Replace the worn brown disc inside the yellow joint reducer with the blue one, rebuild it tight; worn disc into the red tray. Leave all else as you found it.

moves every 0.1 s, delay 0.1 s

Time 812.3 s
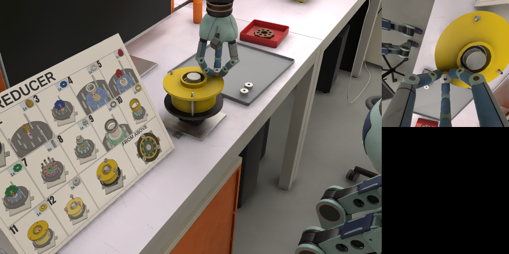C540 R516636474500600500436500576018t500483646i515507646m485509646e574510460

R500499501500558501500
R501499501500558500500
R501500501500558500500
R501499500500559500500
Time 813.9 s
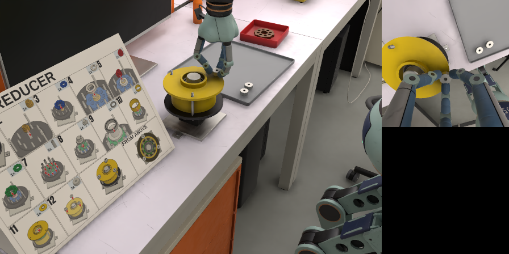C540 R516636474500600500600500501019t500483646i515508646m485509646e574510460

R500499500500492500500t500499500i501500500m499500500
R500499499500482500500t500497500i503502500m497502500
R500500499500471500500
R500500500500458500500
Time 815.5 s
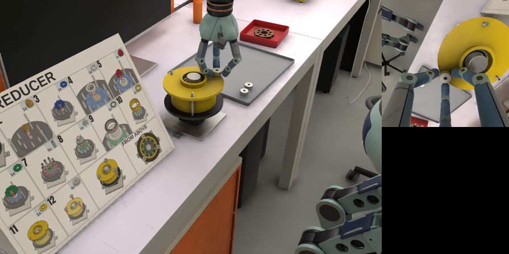C540 R516636474500600500408500539028t500478647i519511646m481511646e574510460

R500500500500442500500
R500500500500442500500
R500500500500442500500
R500500500500442500500
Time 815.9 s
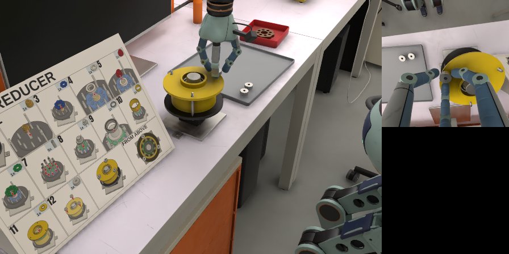C540 R516636474500600500411500454028t500478647i519511646m481511646e574510460

R500500500500442500500
R500500500501441500500
R500500500501442500500
R500500500500442500500
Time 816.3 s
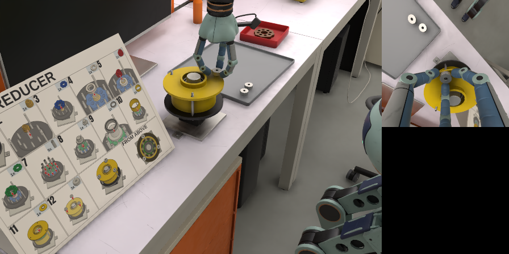C540 R516636474500600500478500402028t500478647i519511646m481511646e574510460

R500500500500441500500
R500500500500441500500
R500500500500444500500
R500500500500454500500
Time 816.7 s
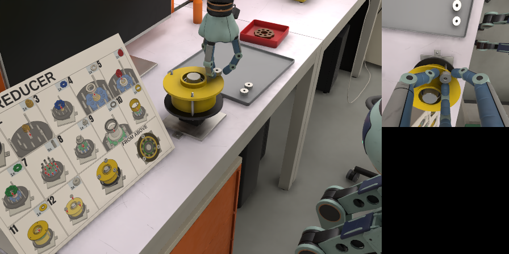C540 R516636474500600500561500421028t500478647i519511646m481511646e574510460

R500500500501467500500
R500500500501483500500
hold
hold
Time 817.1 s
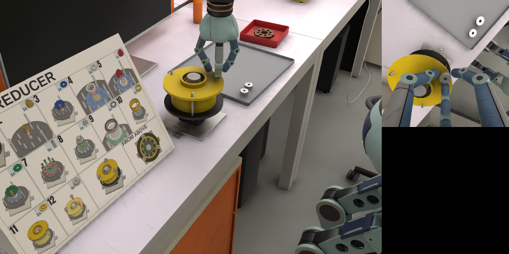C540 R516636474500600500587500451028t500478647i519511646m481511646e574510460

Rt500505500i496498500m504498500
R500500500500502500500
R500500500500505500500t500505500m504498500
R500500500500509500500t500501500i496498500m500499500
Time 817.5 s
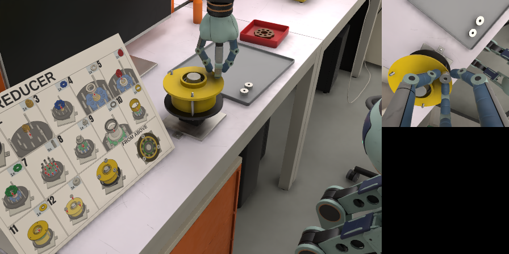C540 R516636474500600500586500449022t500481647i516510646m483510647e574510460

R500500500500519500500t500501500i500499500m501499500
R500500500499529500500t500506497i494496497m507496497
R500500500499542500500t500510495i489495494m512493494
R500500500500553500500t500509496m510494495
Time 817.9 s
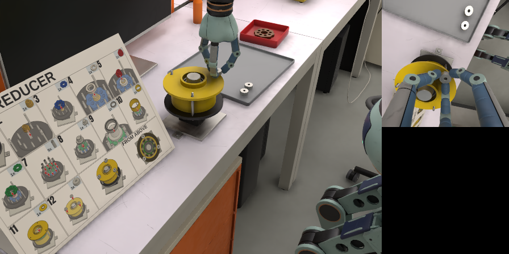C540 R516636474500600500564500423020t500482647i516507646m484510647e574510460

R500500500500557500500t500509496i487496494m511492494
R500500499500558500500t500510496i486496493m512491493
R500500500500558500500t500511495i484495492m514490492
R499500500500558500500t500512494i483495491m515490491
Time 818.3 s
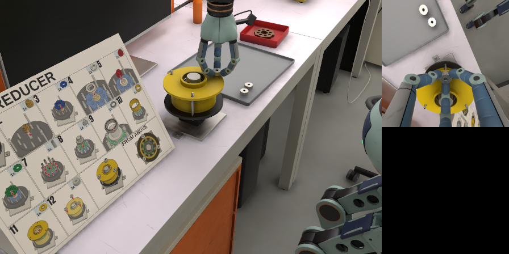C540 R516637474500600500485500401018t500483646i516507646m485509646e574510460

R499499500500559500500
R499499500500558500500
R499499500500558500500m515489491
R499499500500558501500
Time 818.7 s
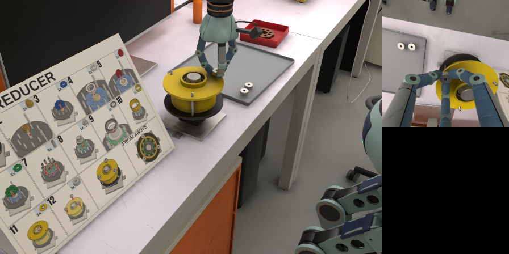C540 R516637474500600500414500448018t500484646i515507646m485510646e574510460

R499499500500559501500
R499499501500558500500i482496492
R499500501500558500500
R499499501500558500500
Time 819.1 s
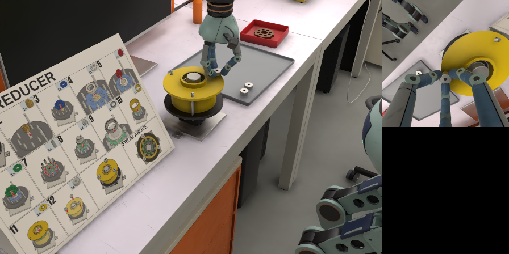C540 R516637474500600500405500532018t500484646i515507646m485509646e574510460

R500499501500558501500
R500500501500559501500
R500499501500559500500
R500499501500557500500
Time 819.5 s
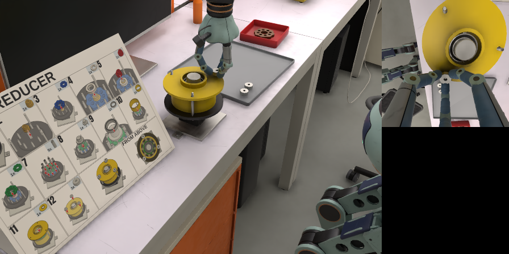C540 R516637474500600500464500593018t500484646i515508646m485509646e574510460

R501500501500557500500
R501499501500558500500
R501499501500558500500
R501500501500558500500
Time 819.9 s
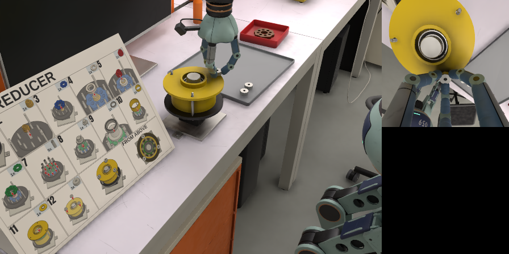C540 R516637474500600500548500588018t500484646i515508646m484509646e574510460

R501500500500558500500
R501499500500556500500
R501499500500545500500t500511495i482497491m516491491
R501500500500533500500
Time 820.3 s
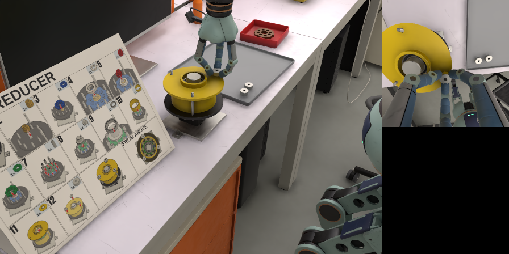C540 R516637474500600500597500523018t500484646i514508646m484509646e574510460

R501500499500517500500
R501499499500506500500
hold
hold
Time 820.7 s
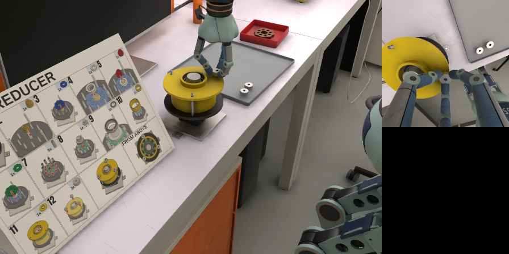C540 R516637474500600500600500501019t500483646i515508646m484509646e574510460

Rt500506498i491498496m509495496
Rt500501500i499500500m501500500
Rt500498500i502501500m498501500
Rt500496500i503502500m496502500
Rt500496499i503502499
Ri502502500
hold
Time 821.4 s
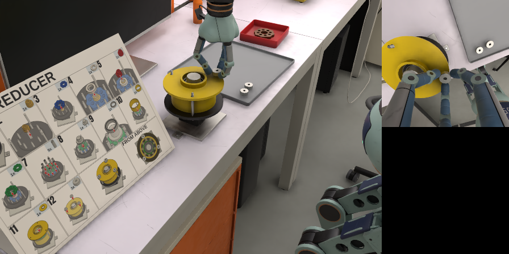C540 R516637474500600500600500501025t500479646i517510646m481510646e574510460

Rt500499500i502501500
Rt500499501m500501500
Ri501501501
Ri501501501
Rt500499500
hold
R500493501t500498500i501501500m498501500
R501481501500498500500
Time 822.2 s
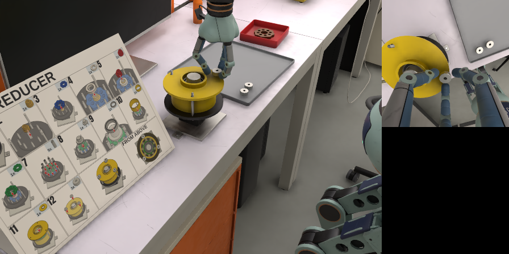C540 R516637474500600500600500501031t500477647i520512647m480512647e574510460

R505476505500488500500
R511480513500472500500i501500500
R516489520500459499500
R519497523500450499500
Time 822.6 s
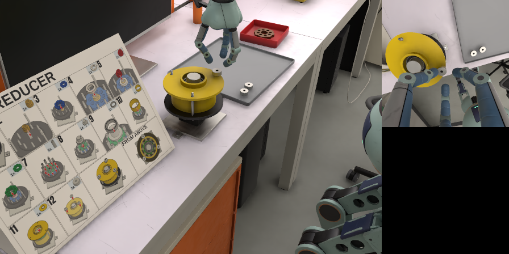C540 R519628477500600500598500522034t500475647i521513647m478513647e580506459

R521506524500446500500
R521516525500446500500
R521524525501446500500
R521526525501445500500
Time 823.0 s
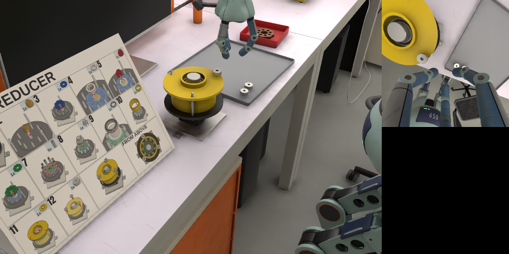C540 R527630487500600499555501584034t500475647i522512647m478513647e583505463

R522528526500443500500
R522527526500444500500
R521528524501448500500
R517529520501455500500
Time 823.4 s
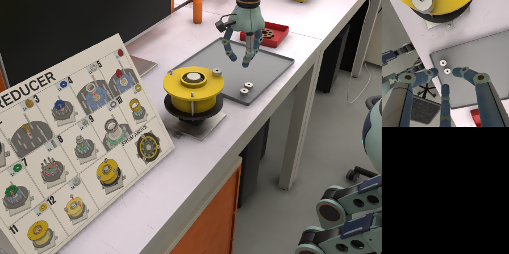C540 R536642498500600499476501597034t500475647i522512647m478513647e580510471

R511528514501468500500
R506525507500484500500
R502518502500494500500
R500508501
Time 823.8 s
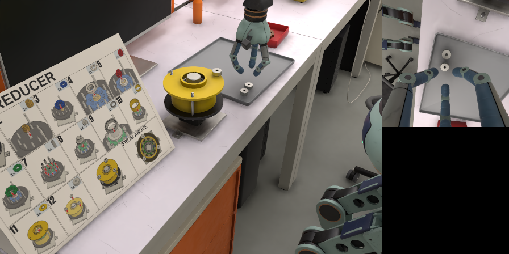C540 R542654505500600499433500575034t500475647i522512647m478513647e576516478

R500501500
hold
hold
R500511500
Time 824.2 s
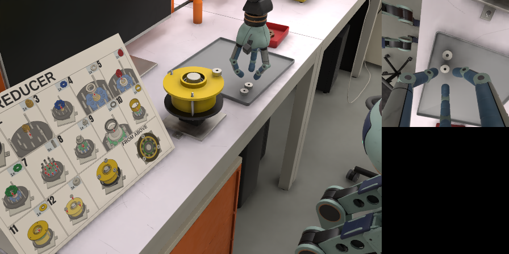C540 R542656505500600500432500574034t500475647i522512647m478513647e575517479

R501522500
R500524501
R500520500
R500512500
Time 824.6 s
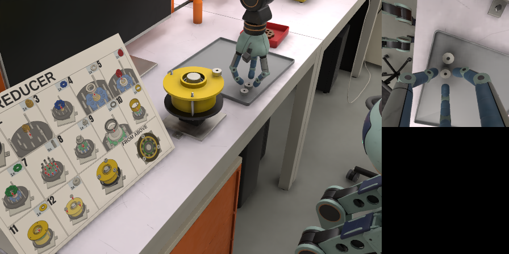C540 R542663505500600500433500574034t500475647i522512647m478513647e572522482

hold
hold
hold
Rt500506500i495497500m504497500
hold
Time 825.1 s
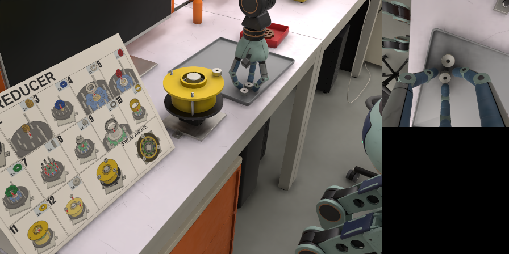C540 R542666505500600500433500574034t500475647i522512647m478513647e570524483

Rt500506500i495497500m504497500
Rt500506500i495497500m505498500
Rt500506500i495497500m505498500
Rt500501500i499499500m505498500
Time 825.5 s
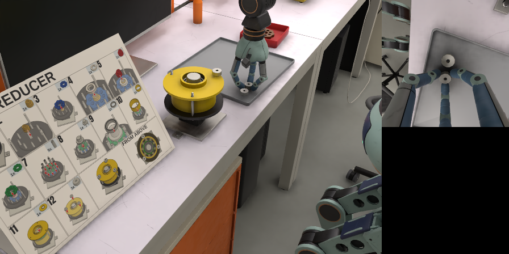C540 R542666505500600500433500574023t500482647i517510647m482510647e570524483

Rt500504497i494497496m505497497
Rt500508495i489493493m510494494
hold
Ri490494495
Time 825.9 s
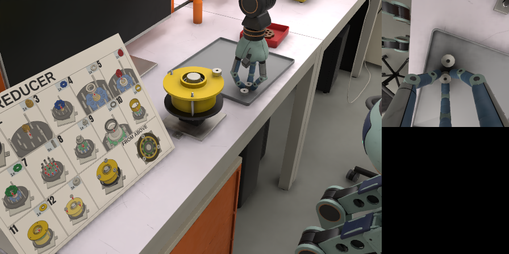C540 R542666505500600500433500574020t500483647i515509647m484509647e570524483

hold
hold
R500486499500498500500m508494496
R498472497500494500500
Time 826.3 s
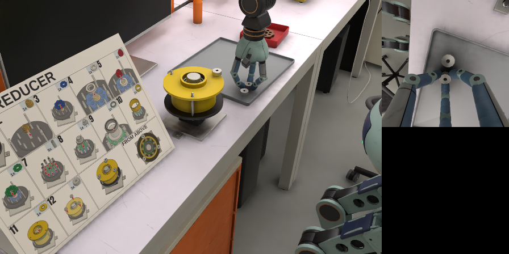C540 R542666505500600500432500574019t500483646i515509646m484509646e570524483

R493464490500481500500
R487463483500466499500t500509496m509494495
R481463477500454499500t500510496i489493494m511494494
R478464473500446500500t500511495i487492493m512493493
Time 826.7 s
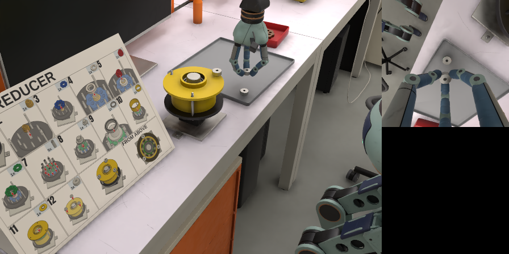C540 R538650500500600500410500544019t500483646i515509646m484509646e576515476

R477465471500442500500i487491493m513492493
R478465471500442500500t500511495
R478466471500443499500
R478469472500444499500
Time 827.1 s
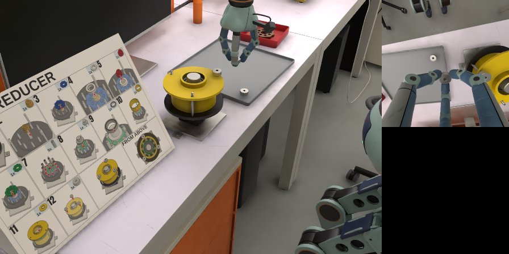C540 R528635487500600501408500460019t500483646i515508646m485509646e581507465

R478478473499445499500
R479488473499445500500
R479494472499444500500
R477494471500442500500
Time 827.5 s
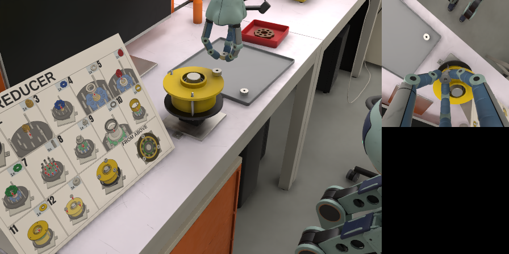C540 R519626475500600500468500405019t500483646i515508646m485509646e582505459

R477494471500442500500
R478494471500442500500
R478495471499443500500
R478495471499443500500
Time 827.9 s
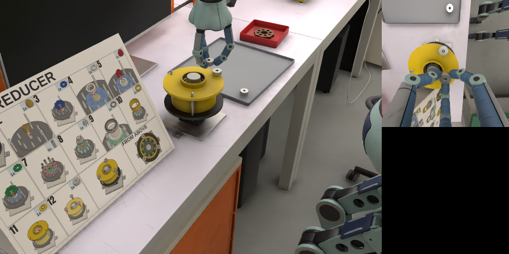C540 R510624462500600501552500414019t500483646i515508646m485509646e578507454

R479499474500447500500
R482504477500454500500
R489512486499470500500
R495517494499486500500
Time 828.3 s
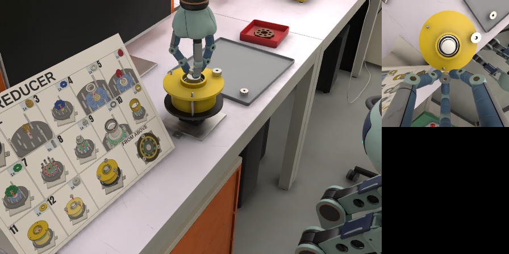C540 R501624451501600500596500471019t500483646i515508646m485509646e572510450

R499513499t500510496i489492495m509492495
R500505500500500501500t500508497i491494496m507493496
hold
Rt500509496m508495496
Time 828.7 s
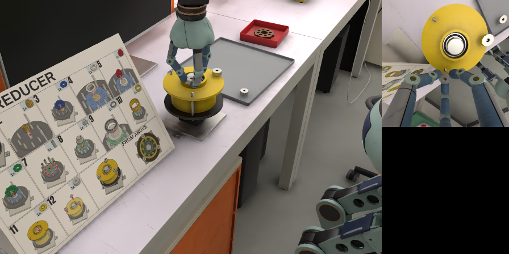C540 R501629451500600500597500477019t500483647i515508647m484508646e569512450

hold
R500501499
R501503498
R501511498
